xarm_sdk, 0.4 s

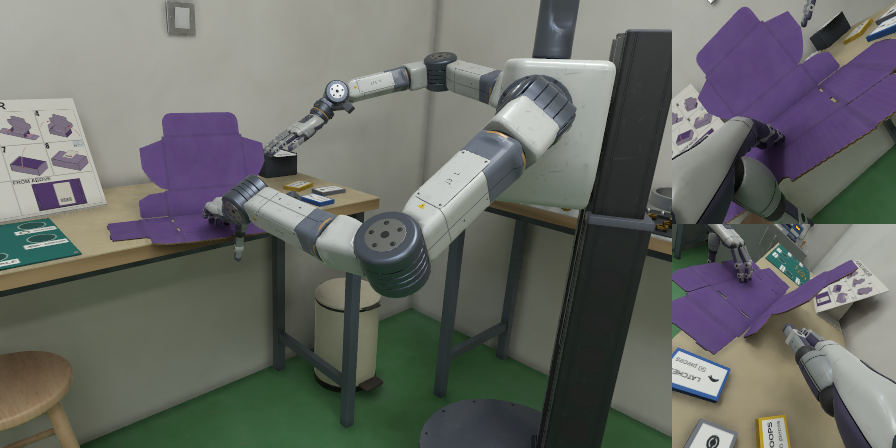R 662 -177 912, 7 8 -99, 59 80 10, 30, tips 56 104 74, 27 144 97, 5 153 102, -17 145 97, -40 123 85. L 656 211 812, 32 -29 -90, -66 61 -43, 96, tips 15 12 123, 21 -100 126, 4 -103 126, -13 -107 122, -28 -104 102. Camera 88 1115 1186, 32 -90 -31, -94 -34 3
right.set_servo_cartesian([662.4, -176.9, 912.0, 174.1, 0.4, 143.2])
right.set_gripper_position(262)
right.move_thumb(55.7, 103.9, 74.5)
right.move_index(26.6, 143.8, 96.5)
right.move_middle(4.8, 153.2, 102.3)
right.move_ring(-17.4, 144.9, 96.9)
right.move_little(-39.8, 122.5, 85.3)
left.set_servo_cartesian([655.6, 210.7, 811.8, -154.6, 0.3, -132.6])
left.set_gripper_position(850)
left.move_thumb(15.2, 12.3, 123.0)
left.move_index(20.8, -100.0, 125.9)
left.move_middle(3.8, -102.7, 126.3)
left.move_ring(-12.6, -107.0, 121.5)
left.move_little(-28.2, -104.4, 102.2)

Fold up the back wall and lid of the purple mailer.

right.set_servo_cartesian([661.4, -176.9, 911.6, 174.2, 0.2, 143.3])
right.set_gripper_position(264)
right.move_thumb(55.8, 104.1, 74.6)
right.move_index(26.7, 144.1, 96.2)
right.move_middle(4.8, 153.3, 102.2)
right.move_little(-40.0, 122.2, 84.9)
left.set_servo_cartesian([655.7, 214.8, 821.9, -154.6, -0.1, -132.5])
left.set_gripper_position(749)
left.move_thumb(15.2, 10.3, 124.0)
left.move_index(20.8, -93.6, 127.3)
left.move_middle(4.6, -86.9, 126.7)
left.move_ring(-12.6, -104.0, 121.5)
left.move_little(-28.2, -102.4, 103.2)
